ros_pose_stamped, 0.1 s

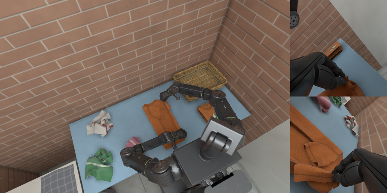R 595 -86 112, 15 -11 -98, 18 98 -8, 0, tips 12 33 105, 18 41 105, 3 41 106, -10 38 102, -23 39 92. L 270 -86 51, -1 -31 -95, 0 95 -31, 0, tips 13 -32 105, 18 -44 106, 3 -41 106, -11 -39 102, -24 -40 92. Base. Camera -11 277 1328, 50 -17 -85, -42 -90 -7
right_pose: {position: {x: 0.5953, y: -0.0855, z: 0.1117}, orientation: {x: 0.088, y: 0.992, z: -0.048, w: 0.082}}
right_gripper: {position: 0.0000}
right_thumb: {thumb_x: 0.0123, thumb_y: 0.0327, thumb_z: 0.1047}
right_index: {index_x: 0.0184, index_y: 0.0411, index_z: 0.1052}
right_middle: {middle_x: 0.0025, middle_y: 0.0409, middle_z: 0.1060}
right_ring: {ring_x: -0.0104, ring_y: 0.0377, ring_z: 0.1023}
right_little: {little_x: -0.0234, little_y: 0.0394, little_z: 0.0919}
left_pose: {position: {x: 0.2704, y: -0.0862, z: 0.0507}, orientation: {x: 0.000, y: -0.988, z: 0.157, w: 0.003}}
left_gripper: {position: 0.0000}
left_thumb: {thumb_x: 0.0127, thumb_y: -0.0321, thumb_z: 0.1049}
left_index: {index_x: 0.0182, index_y: -0.0440, index_z: 0.1061}
left_middle: {middle_x: 0.0031, middle_y: -0.0410, middle_z: 0.1064}
left_ring: {ring_x: -0.0110, ring_y: -0.0386, ring_z: 0.1022}
left_little: {little_x: -0.0236, little_y: -0.0396, little_z: 0.0916}
base: {forward: 0.0000, left: 0.0000, turn_left: 0.000}

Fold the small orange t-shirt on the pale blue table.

right_pose: {position: {x: 0.5957, y: -0.0849, z: 0.1111}, orientation: {x: 0.088, y: 0.992, z: -0.048, w: 0.082}}
right_thumb: {thumb_x: 0.0190, thumb_y: 0.0727, thumb_z: 0.0786}
right_index: {index_x: 0.0147, index_y: 0.0178, index_z: 0.0914}
right_middle: {middle_x: 0.0050, middle_y: 0.0276, middle_z: 0.0980}
right_ring: {ring_x: -0.0104, ring_y: 0.0384, ring_z: 0.1023}
left_pose: {position: {x: 0.2700, y: -0.0863, z: 0.0505}, orientation: {x: 0.000, y: -0.988, z: 0.157, w: 0.003}}
left_thumb: {thumb_x: 0.0191, thumb_y: -0.0724, thumb_z: 0.0785}
left_index: {index_x: 0.0148, index_y: -0.0195, index_z: 0.0928}
left_middle: {middle_x: 0.0044, middle_y: -0.0279, middle_z: 0.0983}
left_ring: {ring_x: -0.0109, ring_y: -0.0385, ring_z: 0.1022}
left_little: {little_x: -0.0233, little_y: -0.0403, little_z: 0.0916}
base: {forward: 0.0000, left: -0.0002, turn_left: 0.000}
